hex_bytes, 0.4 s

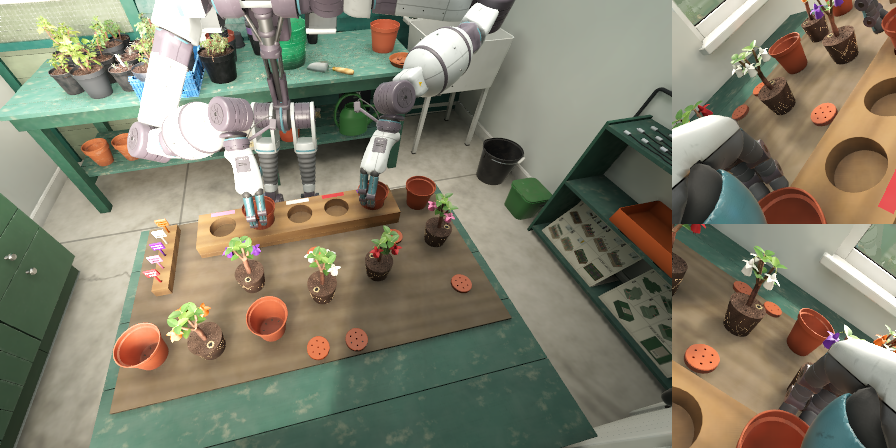R -221 621 582, -1 100 -2, 21 -1 -98, 84, tips 22 0 154, 30 104 155, 6 104 155. L 96 620 659, 2 100 1, 30 -2 95, 83, tips 22 -6 153, 30 -109 155, 6 -110 154. Base. Camera 733, -1 76 64, 100 1 0

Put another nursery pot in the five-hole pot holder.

8028018448008008004868037937F880185180180082580280780684180080080049A7FB86B7FA8027BE7FF7FE7CD7FF800800800
